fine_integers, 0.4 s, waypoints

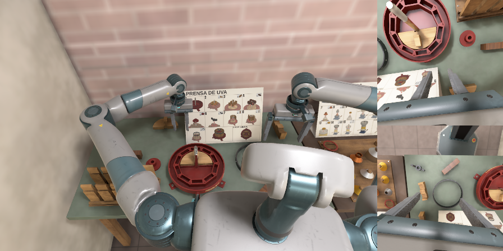R 499 -164 249, 0 0 -100, 0 100 0, 128. L 609 283 163, -1 -1 -100, -13 99 -1, 50. Base. Camera -113 122 925, 69 12 -71, 12 -99 -5
49941,-16449,24922,-4,-31410,-4,12800,60894,28324,16263,2069,-31207,113,5046,0,0,0

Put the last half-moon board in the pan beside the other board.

49947,-16463,24940,-5,-31402,-14,12800,74173,38306,14192,2219,-31357,18,5046,2,-2,4
